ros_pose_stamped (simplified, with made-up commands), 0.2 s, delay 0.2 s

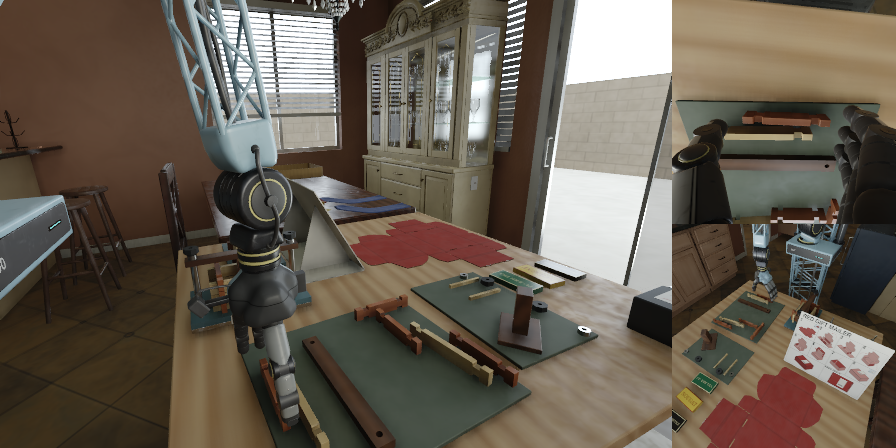R 483 -118 72, 0 0 -100, -3 100 0, 152, tips 0 -90 176, 30 87 178, 0 87 178, -30 87 178. Base. Camera 411 -574 439, 37 88 -29, 92 -40 -4
pose: {position: {x: 0.4829, y: -0.1179, z: 0.0716}, orientation: {x: -0.016, y: 1.000, z: -0.001, w: 0.002}}
gripper: {position: 0.1523}
thumb: {thumb_x: 0.0000, thumb_y: -0.0897, thumb_z: 0.1759}
index: {index_x: 0.0303, index_y: 0.0867, index_z: 0.1783}
middle: {middle_x: 0.0000, middle_y: 0.0868, middle_z: 0.1781}
ring: {ring_x: -0.0303, ring_y: 0.0872, ring_z: 0.1782}
base: {forward: 0.0000, left: 0.0000, turn_left: 0.000}

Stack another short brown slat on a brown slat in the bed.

pose: {position: {x: 0.4824, y: -0.1158, z: 0.0693}, orientation: {x: -0.016, y: 1.000, z: -0.001, w: 0.002}}
thumb: {thumb_x: 0.0000, thumb_y: -0.0895, thumb_z: 0.1760}
index: {index_x: 0.0303, index_y: 0.0866, index_z: 0.1785}
ring: {ring_x: -0.0303, ring_y: 0.0871, ring_z: 0.1783}
base: {forward: 0.0001, left: 0.0000, turn_left: 0.000}
